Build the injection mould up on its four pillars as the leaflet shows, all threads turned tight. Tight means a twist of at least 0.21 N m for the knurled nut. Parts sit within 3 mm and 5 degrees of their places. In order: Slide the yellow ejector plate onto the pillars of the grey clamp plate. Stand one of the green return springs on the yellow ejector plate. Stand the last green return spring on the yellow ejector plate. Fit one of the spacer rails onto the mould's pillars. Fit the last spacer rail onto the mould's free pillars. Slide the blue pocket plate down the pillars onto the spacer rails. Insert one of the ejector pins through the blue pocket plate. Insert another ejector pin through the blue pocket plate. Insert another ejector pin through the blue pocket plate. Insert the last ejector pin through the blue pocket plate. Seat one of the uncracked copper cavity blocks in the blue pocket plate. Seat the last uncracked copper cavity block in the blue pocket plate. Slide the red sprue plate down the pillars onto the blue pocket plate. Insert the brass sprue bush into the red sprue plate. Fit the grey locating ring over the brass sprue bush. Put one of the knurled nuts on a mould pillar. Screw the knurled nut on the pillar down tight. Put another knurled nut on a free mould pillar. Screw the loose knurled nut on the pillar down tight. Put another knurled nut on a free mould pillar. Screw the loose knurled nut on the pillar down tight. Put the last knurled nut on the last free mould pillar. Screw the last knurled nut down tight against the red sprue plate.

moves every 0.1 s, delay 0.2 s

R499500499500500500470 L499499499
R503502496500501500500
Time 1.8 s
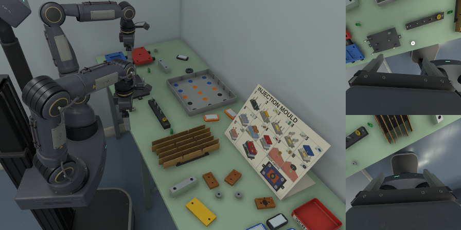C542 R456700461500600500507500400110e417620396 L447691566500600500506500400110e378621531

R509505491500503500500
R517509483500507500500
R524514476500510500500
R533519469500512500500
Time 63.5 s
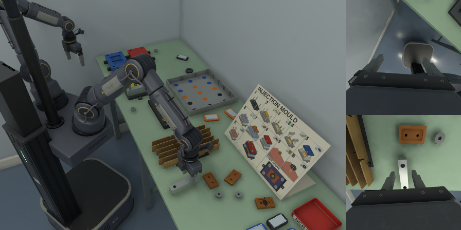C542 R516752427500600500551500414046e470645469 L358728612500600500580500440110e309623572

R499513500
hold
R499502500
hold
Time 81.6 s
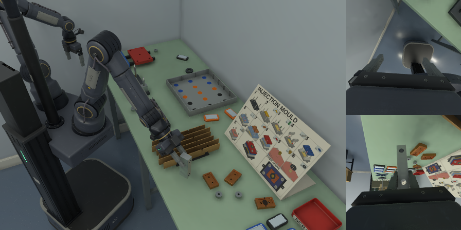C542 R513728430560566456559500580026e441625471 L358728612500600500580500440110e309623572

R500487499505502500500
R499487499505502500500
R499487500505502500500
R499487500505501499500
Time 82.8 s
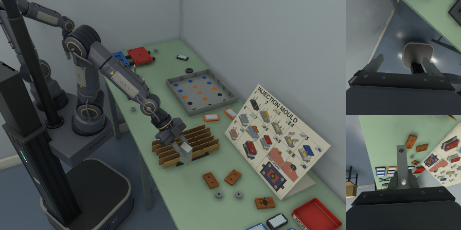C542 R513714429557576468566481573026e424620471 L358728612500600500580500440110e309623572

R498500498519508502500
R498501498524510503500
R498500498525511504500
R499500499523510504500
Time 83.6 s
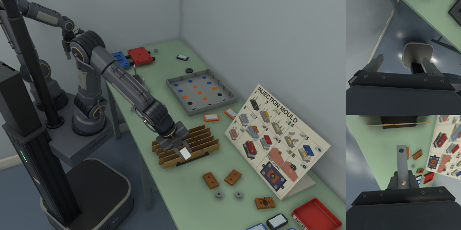C542 R513714428547589500582457539026e428622466 L358728612500600500580500440110e309623572

R498500498521511507500
R498500498524513509500
R497499498525513511500
R498498498525513512500
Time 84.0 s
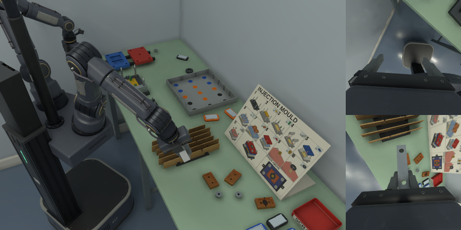C542 R512714428540590518589457516026e427626454 L358728612500600500580500440110e309623572

R498497498524512513500
R498499498523512515500
R498503498523512516500
R498512499520510514500
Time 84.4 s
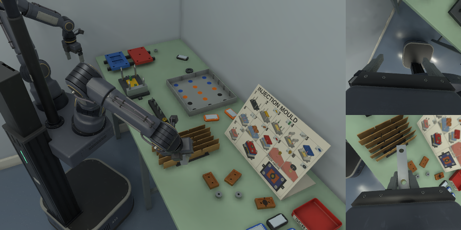C542 R511714427530585543596474486026e429636439 L358728612500600500580500440110e309623572

R498524499515508511500e512528478
R498533500510505507500e510525483
R499536500e507521486
R499538500
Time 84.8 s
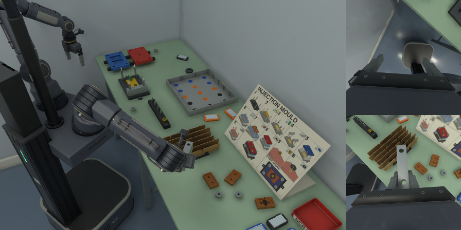C542 R511722426521576561595498469026e434649427 L358728612500600500580500440110e309623572

R499537500
R499537501
R499536501
R499530500e500523487
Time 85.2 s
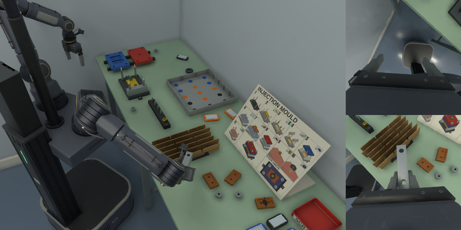C542 R511738426521575562595500468026e436657422 L358728612500600500580500440110e309623572

R498522499
R498513500
R499505501
hold
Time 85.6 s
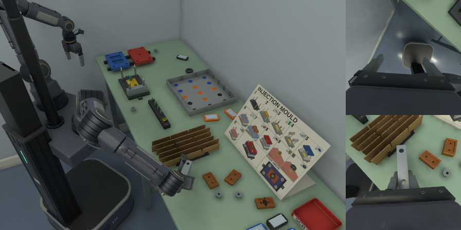C542 R511750426521575562595500468026e436666417 L358728612500600500580500440110e309623572

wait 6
R499498500501500500500
R499500500
R499506501
R500511501
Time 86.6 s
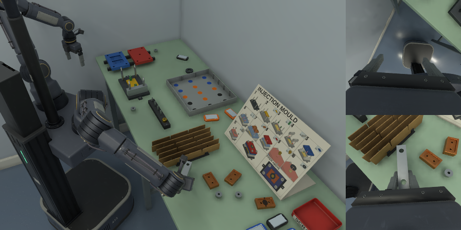C542 R511751426521575562595500468026e437667416 L358728612500600500580500440110e309623572

R500515501
R500514500
R499511500
R499508500
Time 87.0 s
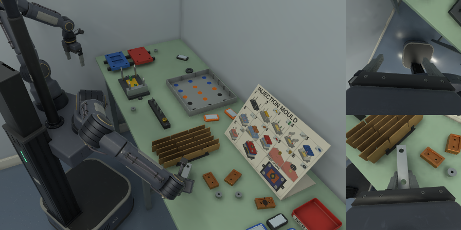C542 R511756426521575563595500468026e437671415 L358728612500600500580500440110e309623572

R499507501
R499505500
hold
hold
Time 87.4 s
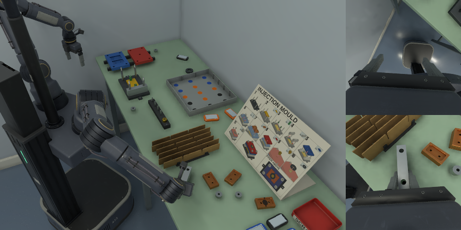C542 R511761426521575563595500468026e438674414 L358728612500600500580500440110e309623572

hold
R499501500500500500516
hold
hold
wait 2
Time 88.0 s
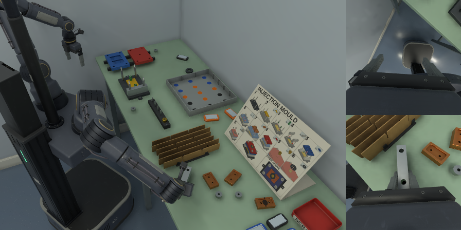C542 R511761426521575563595500468026e438674414 L358728612500600500580500440110e309623572

hold
R499496501
R499488501
R499476500e498483506
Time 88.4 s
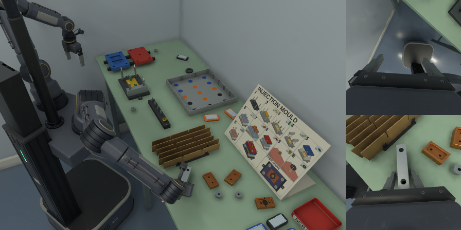C542 R511761426521575563595500468042e438675414 L358728612500600500580500440110e309623572

R499462500e497474510
R500453501499500501500
R500450503496500502500
R501454506490500503504
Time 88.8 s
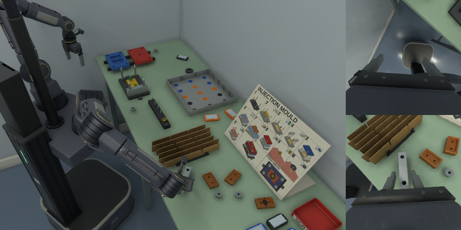C542 R511750426521575563595500468042e437668416 L358728612500600500580500440110e309623572

R502471509483500505500
R503485513478500507500
R503495514475500509500
R503501513474500509500
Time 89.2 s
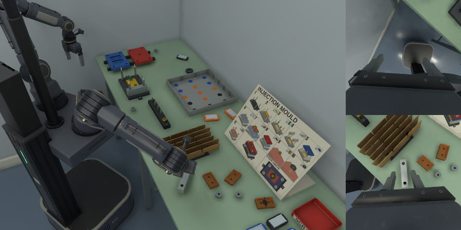C542 R512735429516586548595500468046e436652425 L358728612500600500580500440110e309623572

R504504512474499509500e515484527
R503507510477499507500e513493516
R502513507483500505500e511502505
R501517505489500502500e509507498
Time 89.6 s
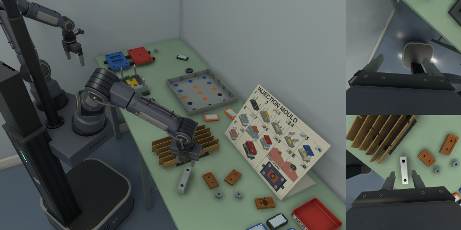C542 R514735434504599514595501469046e443641439 L358728612500600500580500440110e309623572

R500516502495500501500
R499512501
R499508500
R499504500
